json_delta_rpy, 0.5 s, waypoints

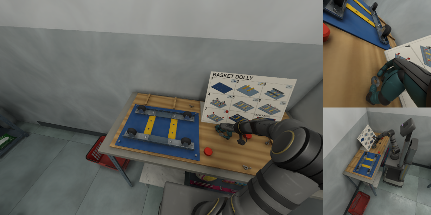R 461 -85 889, 0 0 -100, 68 74 0, 15, tips 14 20 90, 14 59 91, 6 37 62. Base. Head 11 45. Camera 19 174 1495, 69 14 -71, 19 -98 0

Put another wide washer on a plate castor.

{"arm": {"position": {"x": -0.5, "y": 0.6, "z": -2.0}, "rotation": {"roll": 0.5, "pitch": -0.2, "yaw": -0.5}, "grip": 0.09, "thumb": {"thumb_x": 0.0, "thumb_y": 5.0, "thumb_z": -0.1}, "index": {"index_x": -0.1, "index_y": -5.7, "index_z": 0.7}, "middle": {"middle_x": 0.0, "middle_y": 0.1, "middle_z": 0.1}}, "base": {"forward": 0.0, "left": -0.5, "turn_left": 0.0}}
